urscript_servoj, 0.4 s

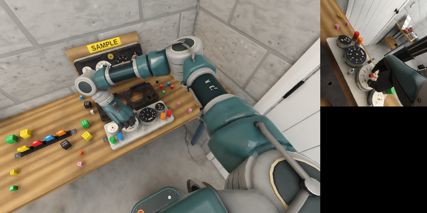R joints 84 16 -104 83 107 -104 -145, 444 -33 61, -1 0 -100, -84 -55 0, 11, tips 15 28 124, 15 66 126, 6 43 74, -10 41 66, -22 40 59. Torso joints 739. Base. Camera 119 -33 599, 51 -24 -82, -43 -90 0
servoj([1.4621, 0.2810, -1.8163, 1.4507, 1.8668, -1.8191, -2.5331])
rq_move(225)
set_thumb([0.015, 0.028, 0.124])
set_index([0.015, 0.066, 0.126])
set_middle([0.006, 0.043, 0.074])
set_ring([-0.010, 0.041, 0.066])
set_little([-0.022, 0.040, 0.059])
set_torso([0.739])
set_base([0.000, 0.000, 0.0000])

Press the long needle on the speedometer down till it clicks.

servoj([1.4788, 0.2631, -1.7980, 1.4195, 1.8808, -1.8486, -2.5426])
rq_move(224)
set_middle([0.006, 0.043, 0.075])
set_little([-0.021, 0.039, 0.060])
set_base([0.000, 0.000, -0.0002])
